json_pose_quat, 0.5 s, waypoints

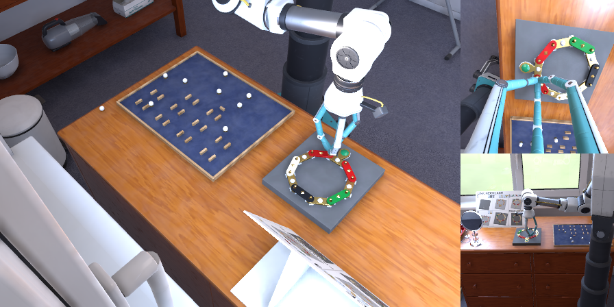R 505 -261 56, 0 0 -100, -4 -100 0, 0, tips 0 -4 199, 5 3 200, -5 3 200. Base. Camera 998 -736 837, -58 24 -78, 42 91 -3
{"arm": {"position": [0.505, -0.261, 0.056], "rotation": [0.002, 1.000, -0.020, 0.002], "gripper": 0.000, "thumb": [0.000, -0.004, 0.199], "index": [0.005, 0.003, 0.200], "middle": [-0.005, 0.003, 0.200]}, "base": [0.000, 0.000, 0.000]}

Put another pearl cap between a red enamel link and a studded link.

{"arm": {"position": [0.438, -0.326, 0.071], "rotation": [-0.002, 1.000, -0.020, 0.003], "gripper": 0.020, "thumb": [0.000, -0.017, 0.199], "index": [0.014, 0.008, 0.199], "middle": [-0.014, 0.007, 0.199]}, "base": [0.000, -0.001, -0.001]}
